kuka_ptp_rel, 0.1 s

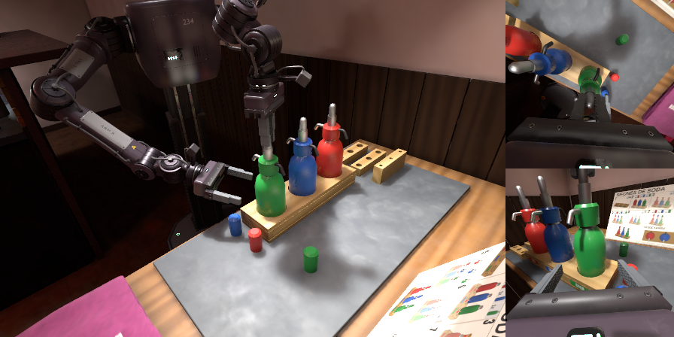R joints 69 37 -122 88 34 -3 -106, 580 -2 122, 63 75 -21, 77 -64 0, 104. L joints 114 -6 -136 48 -68 49 2, 633 57 275, 0 0 -100, 62 -78 0, 17. Torso joints 784. Base. Camera 1194 -212 585, -79 31 -53, 42 91 -8

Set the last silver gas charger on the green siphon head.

L: PTP_REL {A1 0.04, A2 0.05, A3 0.07, A4 0.10, A5 -0.01, A6 -0.07, A7 0.03}
L: GRIP(41.6)
